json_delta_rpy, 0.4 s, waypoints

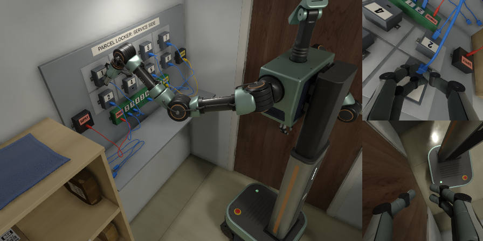R 98 -258 780, -25 -4 -97, 14 99 -8, 27, tips 0 -23 145, 12 22 147, -12 21 146. L 692 553 1263, 68 14 -72, -52 78 -34, 0, tips 0 9 144, 12 -14 146, -12 5 139. Base. Camera -344 1012 1849, 59 -52 -62, -69 -72 -5

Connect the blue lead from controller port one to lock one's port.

{"right": {"position": {"x": 1.5, "y": 0.7, "z": 0.0}, "rotation": {"roll": -0.1, "pitch": 0.2, "yaw": 0.0}, "thumb": {"thumb_x": 0.0, "thumb_y": -0.1, "thumb_z": 0.0}, "index": {"index_x": 0.0, "index_y": 0.3, "index_z": 0.3}, "middle": {"middle_x": 0.0, "middle_y": -1.2, "middle_z": -0.3}}, "left": {"position": {"x": 12.8, "y": 3.5, "z": -5.1}, "rotation": {"roll": 0.2, "pitch": 0.0, "yaw": 0.2}, "thumb": {"thumb_x": 0.0, "thumb_y": -30.0, "thumb_z": -21.0}, "index": {"index_x": 0.0, "index_y": 31.0, "index_z": -16.0}, "middle": {"middle_x": 0.0, "middle_y": 9.8, "middle_z": -6.3}}, "base": {"forward": 0.1, "left": 0.1, "turn_left": 0.0}}
